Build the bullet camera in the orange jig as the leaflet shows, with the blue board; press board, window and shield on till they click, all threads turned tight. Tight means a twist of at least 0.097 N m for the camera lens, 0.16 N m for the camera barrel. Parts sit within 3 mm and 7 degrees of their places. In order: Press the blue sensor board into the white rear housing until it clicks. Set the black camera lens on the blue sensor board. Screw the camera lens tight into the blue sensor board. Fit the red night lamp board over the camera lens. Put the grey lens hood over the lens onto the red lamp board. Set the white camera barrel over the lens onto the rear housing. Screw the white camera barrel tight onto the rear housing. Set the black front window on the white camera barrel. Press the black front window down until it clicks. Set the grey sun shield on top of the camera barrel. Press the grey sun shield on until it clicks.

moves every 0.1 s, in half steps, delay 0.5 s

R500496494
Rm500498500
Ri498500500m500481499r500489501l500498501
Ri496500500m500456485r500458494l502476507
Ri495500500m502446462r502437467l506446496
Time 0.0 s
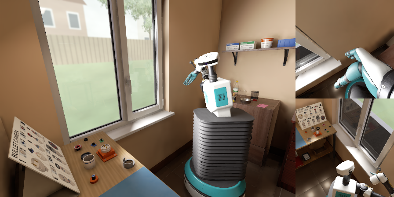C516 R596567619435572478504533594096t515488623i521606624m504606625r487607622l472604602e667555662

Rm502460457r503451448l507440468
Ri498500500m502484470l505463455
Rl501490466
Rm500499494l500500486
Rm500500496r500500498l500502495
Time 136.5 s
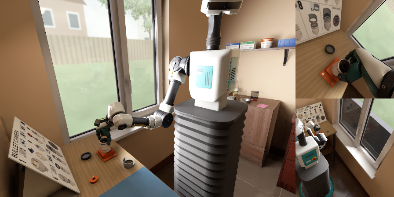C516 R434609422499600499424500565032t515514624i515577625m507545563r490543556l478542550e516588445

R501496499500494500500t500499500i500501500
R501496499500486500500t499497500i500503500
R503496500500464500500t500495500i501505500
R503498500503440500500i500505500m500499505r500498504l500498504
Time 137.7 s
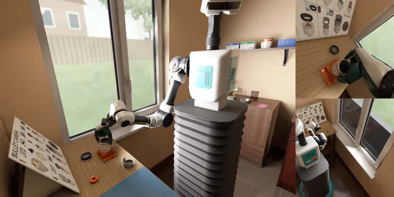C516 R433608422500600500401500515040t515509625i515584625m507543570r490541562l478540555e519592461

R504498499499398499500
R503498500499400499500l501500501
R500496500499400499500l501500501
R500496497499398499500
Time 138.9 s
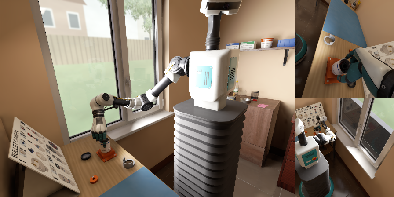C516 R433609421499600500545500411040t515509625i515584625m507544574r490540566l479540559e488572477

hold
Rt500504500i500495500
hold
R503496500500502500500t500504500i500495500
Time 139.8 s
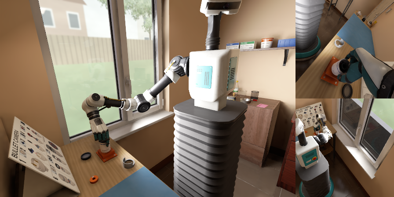C516 R434609421500600500565500424035t515512625i515580625m507544574r490540566l479540559e486571471

R501496501500572500500i502482497m500500497r500500497l501500497
R503496500500592500500t502519497i502480496m500500497r500500497
R503496500500602500500m500500497r500500497l501501498
R503496500499604501500m500500497r500500497l500500498
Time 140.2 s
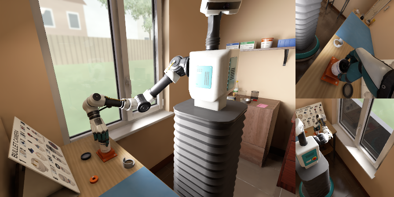C516 R434609421500600500555500416032t515514624i515578625m507544573r490540565l479540559e487572475

R503496500499604501500
R501496499499604501500m500500497r500501497l500500498
R501496499501604501500
R501496499501604501500m500500497r500501498l500501498
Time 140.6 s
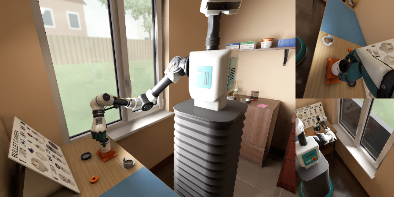C516 R434609421501600501497501400031t515515624i515578625m507544569r490540561l479540556e495575490

R501496499501606501500
R501496499501606501500m500501498r499501499l500501498
R501496499503606500500
R503498500503604500500
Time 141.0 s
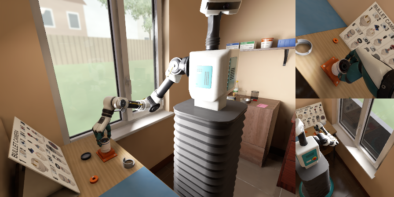C516 R433609421501600499438500422031t515515624i515577625m507544566r490540559l479540554e508585488

R503498500503604500500i502481497r500501499
R501496499503602500500
R501496499503588500500
R501496499503568500500
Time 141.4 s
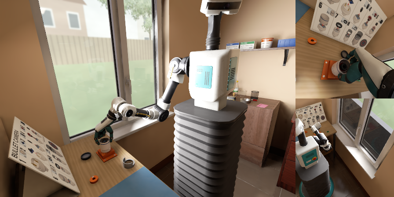C516 R433609422500600499401500485031t515514624i515577625m507544563r490541557l478541552e518592465

R503496500501540499500
hold
hold
hold
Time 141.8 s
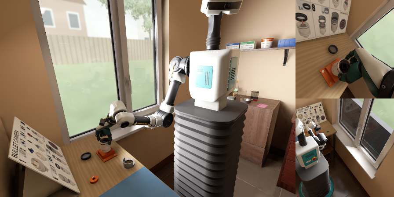C516 R433609422500600499420500560032t515514624i516577625m507545563r490542556l478541551e517589447

Rt502510499i501490499
R503496497501498501500t499500500i500499500
R503496497501494501500t500498500i500502500
R503496500500486500500t500496500i500504500
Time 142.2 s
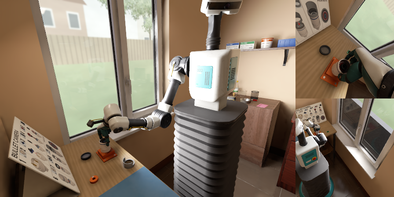C516 R433609422500600499432500573032t515514624i516577625m507545563r490542556l478541551e515587444

R503496500500464500500t501495500i500506500m500499503r500499502l500499501
R503496500500442500500t501497500m500499506r500497503l501497503
R503496500500420500500t500499500m500500506r500499506l501498505
R503496500500406500500t500501500m500500506r500500504
R503496500499400501500m500500505r500500503l500500502
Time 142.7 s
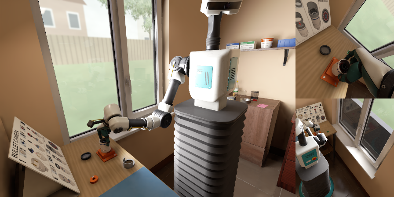C516 R433609422500600500428500570036t514511624i516580626m507545563r490542556l478541551e516587444

R503496500499398501500i499500500m500500504r500500502l500500502
R501496499500398500500r500500502
R503498497500398500500r500500502
R503498497499398499500r500500502l501500502
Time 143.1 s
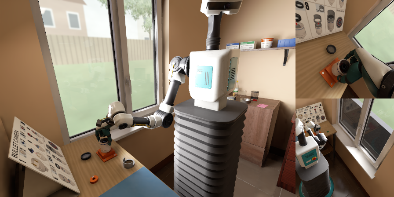C516 R433609421500600500405500532041t515509624i516584626m507544569r490540561l479539555e519592456

R504498499499398499500r500500502
R503496500499398499500
R503496500499398499500l500500501
R501494499499400499500
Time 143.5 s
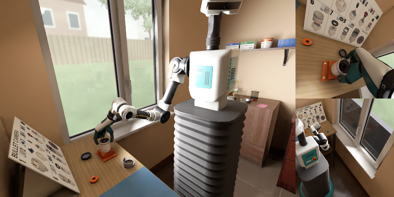C516 R433609421500600501412500453040t515509624i515584626m507544574r490540564l478539557e513590478

R500496497499398499500
R500496497499398499500
R501496499499400499500
R504494499500414497500
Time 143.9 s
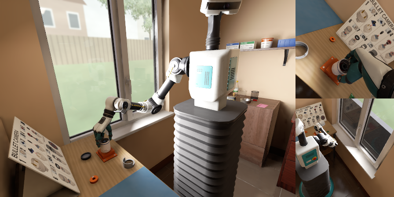C516 R434609422499600501458501409040t515509624i515584626m507544574r490540566l479539559e501579493

R504494499500434497500
R504494499500460500500
hold
hold
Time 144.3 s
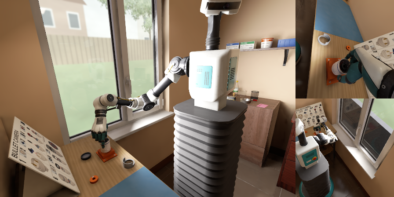C516 R433609421499600500538500407040t515509624i515584626m507544574r490540566l479539560e490573481

hold
hold
Rt500505500i500496500
R503498500
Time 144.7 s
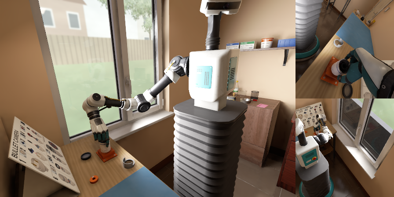C516 R434609421500600499565500424040t515509624i515584626m507544574r490540566l479539560e486571471

R501498501500502500500i500495500
R501496501500504500500t500499500i500495500
R503496500500508500500t500499500i500499500
R503496500500514500500t501507499i501494499r500500499l500500499
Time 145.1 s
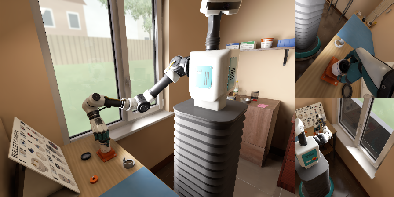C516 R434608421500600499565500424040t515510624i515584626m507544574r490540566l479539560e486571471

R503496500500530500500t501515499i502487498m500500497r500500497l500500497
R503496500500550500500t501519498i502482497l501500497
R503498500500574500500m500500497r500500497l501501497
R503498500500592500500t502519497i501480496m500500497r500500497l501501497
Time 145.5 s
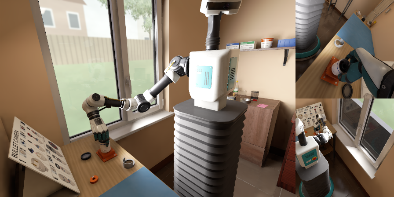C516 R434609421500600499563500423035t515512624i515579626m507544574r490540566l479539560e486571472

R503498500499600501500m500500497
R503498500499604501500m500500497r500500497l500500498
R501498499499602501500m500500497l500500498
R501498499500602500500m500500497r500501497l500500498
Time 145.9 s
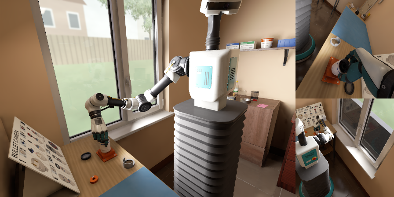C516 R433609421500600500540500408031t514515624i516578625m507544571r490540563l479539557e490573482

R501498499500604500500
R501498499500604500500m500500497r500501498l500501499
R501498499501604501500
R501498499501606501500
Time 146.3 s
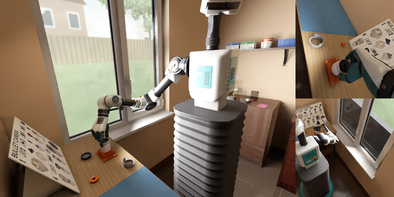C516 R434609422500600500470500405031t514515624i515578625m507544567r490540560l479540554e501579493

R501498499501604501500i502481497m500501499r499501499l500501499
R501498499501604499500
R501498499501604499500
R501498499503602500500
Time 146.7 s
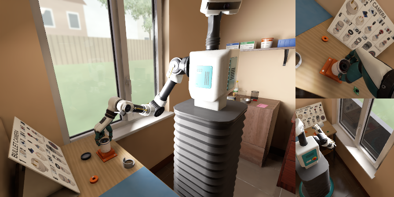C516 R434609422500600499409500459031t515515624i515578625m507544563r490541557l479541552e514590478

R501498499503588500500
R501498499503568500500
R503498500501540499500
Rt504521497r500501500
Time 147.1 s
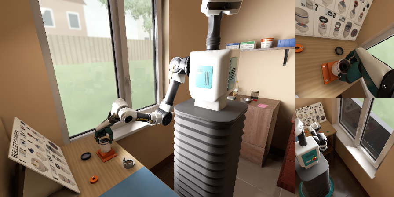C516 R434609422500600498405501532032t515514624i515577625m507545562r490542556l478542551e519591455

hold
hold
R501496499t501511499i501491499
R501496499501498499500t499500500i500500501r500499500
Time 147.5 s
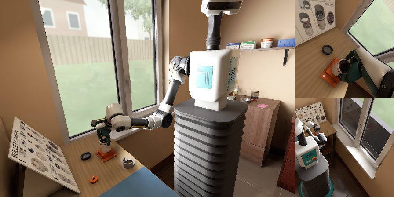C516 R433609422499600499430500571032t513514624i515577625m507545562r490542556l478542551e516587444

R501496499501492499500t499498500i500502500
R503496500501484501500t500496500i500504500
R503498500501464501500t500496500i500506499m500499503r500499502l500499501
R503498500500444500500t501496500m500499506r500498503l501497503
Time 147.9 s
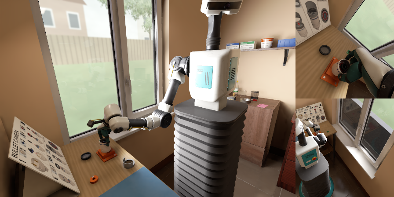C516 R434609422500600499432500574032t515514624i515577625m507545562r490543556l478542551e515587444

R503496500500424500500t501499500r500499506l501498505
R503496500500414500500t501501500m500500506
R503496500500410500500m500500506r500500503l500500502
R503496497500408500500r500500502l500501503
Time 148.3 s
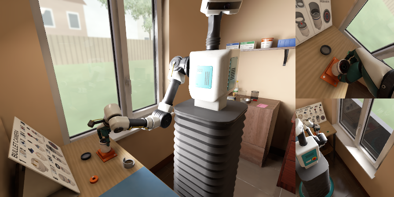C516 R433609422500600500426500567038t514510624i515581626m507545562r490542556l478541551e517588446

R503496497499408501500m500500503r500500502
R503496497499410501500r500500502l500500502
R503496500499424499500r500500502l500500501
R503496500499440499500
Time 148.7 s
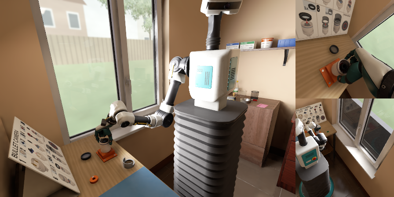C516 R433609422500600500400500510040t515509624i515585625m507544571r490540562l479539556e519592460

R503496497499466499500r500500501l501500501
R503498497
hold
hold
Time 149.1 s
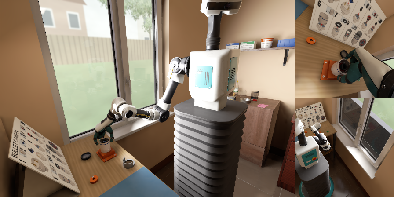C516 R433609422499600501414500450040t515509624i515585625m507544574r490540565l478539559e513589480

hold
hold
hold
R501498499
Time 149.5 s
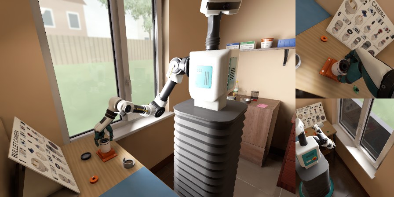C516 R434609421500600500422500437040t515509624i515585625m507544574r490540566l479539559e510587485

hold
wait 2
R501496499t500504500i500494500
hold
Rt500504500i500494500
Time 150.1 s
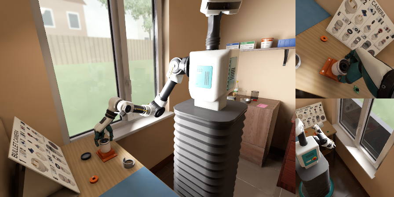C516 R433609421500600500422500438040t515509624i515585625m507544574r490540566l479539559e510587485

R501496499500502500500t500504500i500495500
R501496499500508500500t500499500i500499500
R501496499500514500500t500507500i501493500m500500499r500500499l500500499
R501498499500530500500t501515498i502486498m500500497r500500497l500500497
R501498499500542500500t502520497i502482497
R501498499501544501500m500500497r500500497l501500497
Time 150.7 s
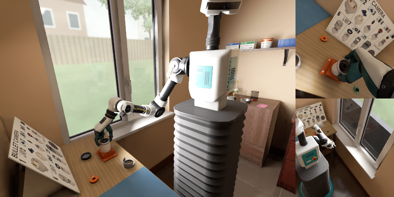C516 R433609421500600500422500438034t515513624i515579625m507544574r490540566l479539559e510587485

R501496499501538501500t502520497i501481497m500500497r500500497
R501498499500534500500m500500497l501501498
R501498499500534500500m500500497r500500497l500500498
R501498499501534501500m500500497l500500498
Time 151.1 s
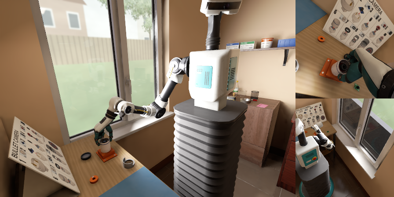C516 R433609421500600499411500454032t514514624i515577625m507544572r490540563l479539557e513590479

R501498499501532501500m500500497r500501497l500500498
R503498500500532500500
R501498499500534500500t505520497m500500497l500501498
R501498499500534500500m500501498r500501499
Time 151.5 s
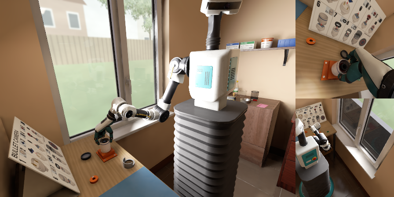C516 R433609421500600499402500479032t514514624i514577625m507544568r490540560l479540554e517592470

R501498499500534500500
R501498499500534500500
R501498499501532499500t508520497m500500499r499501499l500501500
R501498499501526499500
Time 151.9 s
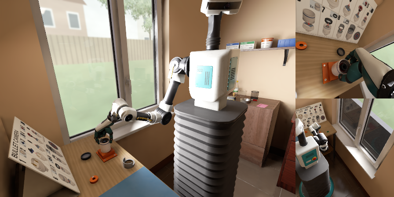C516 R433609421500600499400500499032t512514624i515577625m507544565r490541558l479540552e519592462

R501498499500518500500
R503498500500492500500
Rt510520497r500501499
hold
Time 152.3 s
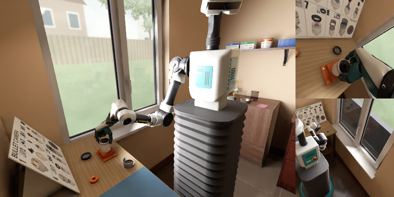C516 R433609421500600499403500526032t511514624i515577626m507545563r490542557l478541551e520592456

hold
hold
R502496496500514500500
R502496496500526500500
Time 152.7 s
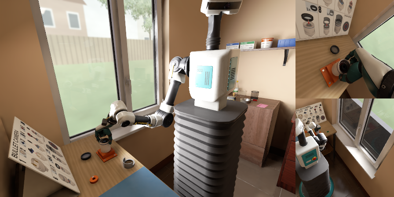C516 R433609422500600500403500526032t514514624i515576626m507545562r490543556l478542551e520592456

R502496496500532500500
R503496497500532500500
R503498500500490500500t512520497
hold
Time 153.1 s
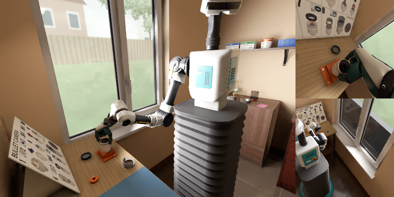C516 R433609422500600500404500528032t513514624i515576626m507545562r490543556l478542551e519592455

hold
hold
hold
R502496496t504511499i500491499
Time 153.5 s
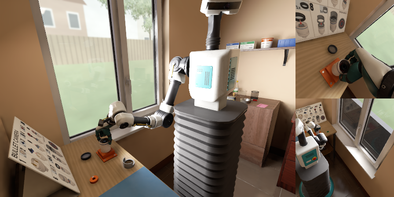C516 R433609421500600500408500539032t511514624i515577626m507545562r490543556l478542551e519591452

R500496497500500500500t501500500i500499500
R500496497t500498500i500502500
R501494499t501496500i500504500
R503486497t501491500i500511500m500499503r500499502l500499501
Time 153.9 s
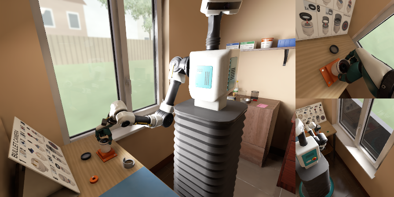C516 R434609422500600500406500533032t514514624i515577626m507545562r490543556l478542551e519591454

R501476499t502487500i500514500m500499507r500497503l500500503
R496460498t501492500m500498507r500499505l500499504
R486448497500500503500i500504500m500500506r500499503
R456452492498502507500t500501500m500500505r500500502l501498505
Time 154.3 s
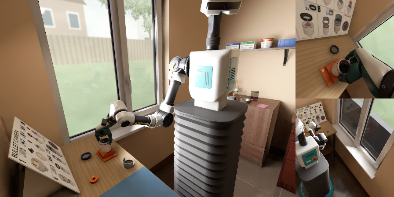C516 R433608421500600500406500533038t514510624i515580626m507545562r490543556l478542551e519591454

R428466485497502511500r500500502l501498503
R413494483497502514500r500500502l501499503
R416522483497502514500m500500501r500500502
R434546488497502514500r500500502
